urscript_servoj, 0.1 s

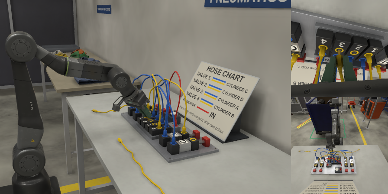R joints 0 9 93 9 41 -24, 553 -39 107, 61 11 -79, -30 95 -10, 14. Torso joints 282. Base. Camera 69 -1106 551, 39 87 -30, 92 -40 2
servoj([-0.0054, 0.1545, 1.6195, 0.1585, 0.7167, -0.4176])
rq_move(224)
set_torso([0.282])
set_base([0.000, 0.000, 0.0000])

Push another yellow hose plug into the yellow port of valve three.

servoj([0.0024, 0.1791, 1.6425, 0.2342, 0.5736, -0.3708])
rq_move(255)
set_base([0.000, 0.000, 0.0002])
